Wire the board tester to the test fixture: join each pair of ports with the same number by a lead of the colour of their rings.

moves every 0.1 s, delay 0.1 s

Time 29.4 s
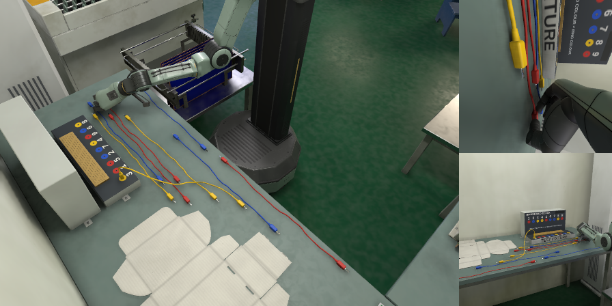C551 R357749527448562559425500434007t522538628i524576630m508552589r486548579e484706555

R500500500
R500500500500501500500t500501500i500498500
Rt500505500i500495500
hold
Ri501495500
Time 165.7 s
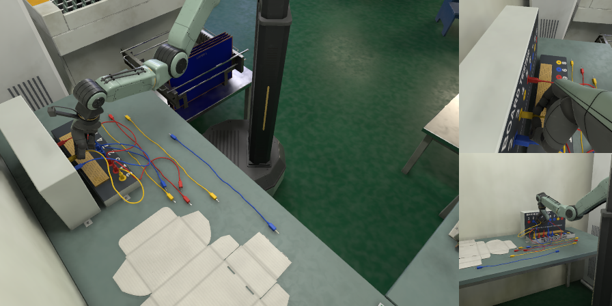C551 R371715420487579441457549575000t520546629i525563630m508554578r487551569e444676501

R503483509500498501500t503487500i498516501m499500506r500497508
R506479512500495501500t502487501i498513500m500500503r500499506
R510481511500489501500t500495500i499505500m500500503
R512482508501483502500i500499500r500501502
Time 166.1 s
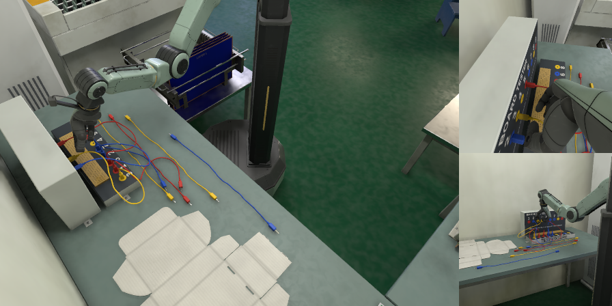C551 R373707424489579439452549572015t523533629i523581631m508552587r487548579e444678502

R515484504501477504500t499502500i500498500
R518486502500472505500t500501500
R520486500500470505500
R520487499500469505500
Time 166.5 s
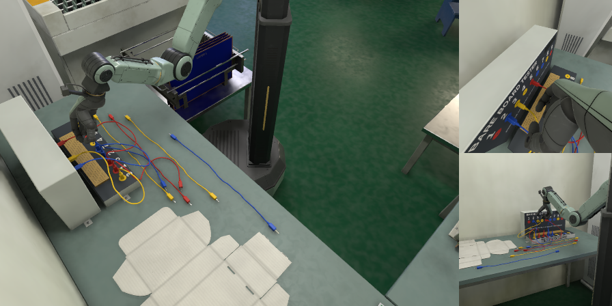C551 R381700425507579439426545550013t522534629i523579631m508552589r487548580e447684507

R519490498501468505500
R519491498501468506500
R520493499501469507500
R522495499501469507500
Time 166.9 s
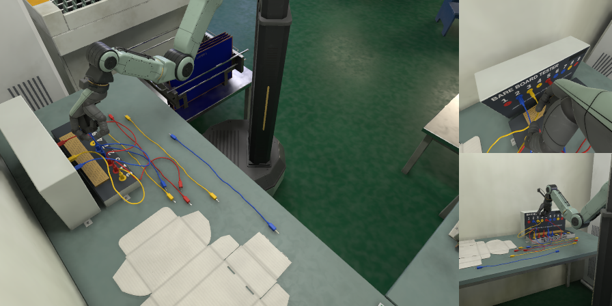C551 R390696425527582449407536510013t522534629i523579631m508552589r487548580e448688511

R522496498501469508500
R522498497502469509500
R522500497502469509500
R522500497502469509500
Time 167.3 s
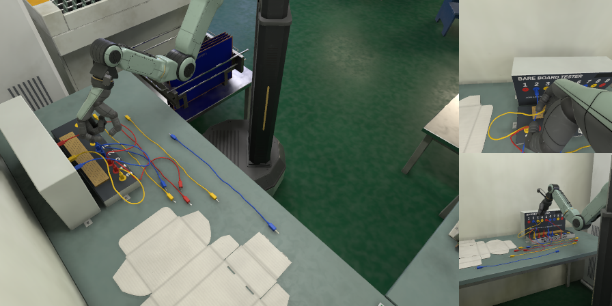C551 R401695425536587467409524466013t522534629i523579631m508552589r487548580e449690513

R522500498501470510500
R522499498499470511500
R522499497498470512500
R522499497497471513500
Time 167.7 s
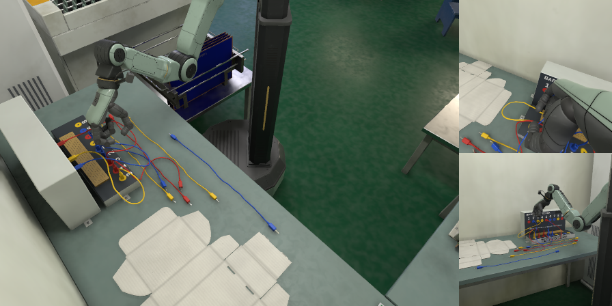C551 R410695424532593483431511428013t522534629i523579631m508552589r487548580e450691514

R522500498497472513500
R523500498497471513500
R523499497496471513500
R522499497495471513500
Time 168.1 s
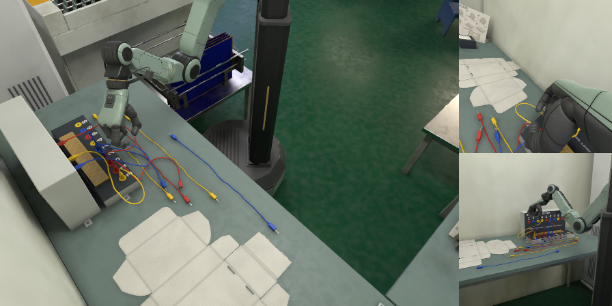C551 R420695423517598490468496405013t522534629i523579631m508552589r487548580e453693515

R522500498496471513500
R522501498496472514500
R521504498494472513500
R520508498493472513500
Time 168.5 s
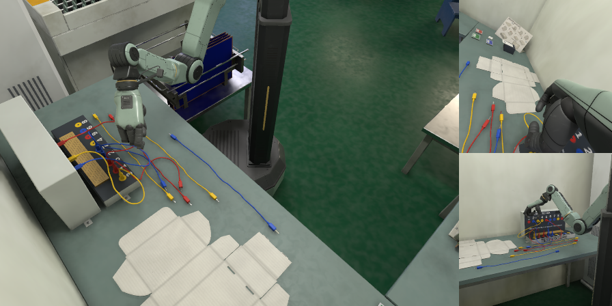C551 R429695422501599487512487402013t522534629i523579631m508552589r487548580e456694515

R517514499491473513500
R516519499489473512500
R514524500488473511500
R513527500486473511500
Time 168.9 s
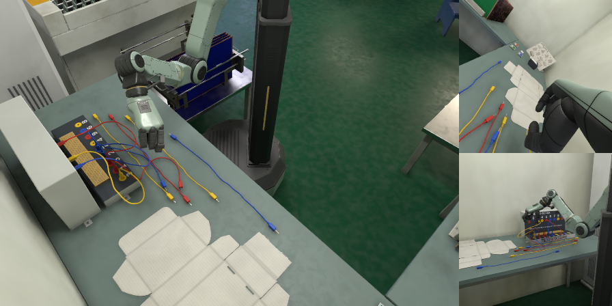C551 R436702420490595471554481418013t522534629i523579631m508552589r487548580e459698519

R512528500486473510500
R512528499486473510500
R512528499486473511500
R512528500485474511500
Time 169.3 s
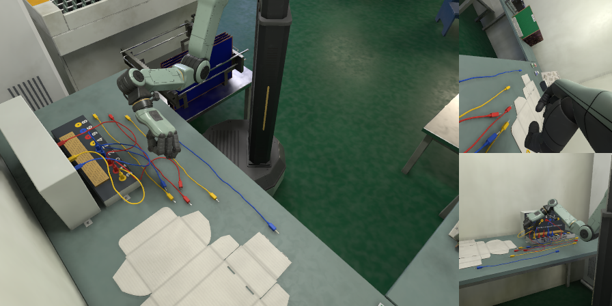C551 R441714419492585448585479452013t522534629i523579631m508552589r487548580e462702525

R512528500486474511500
R512528500486474511500
R512528500487475511500
R510528500488478510500
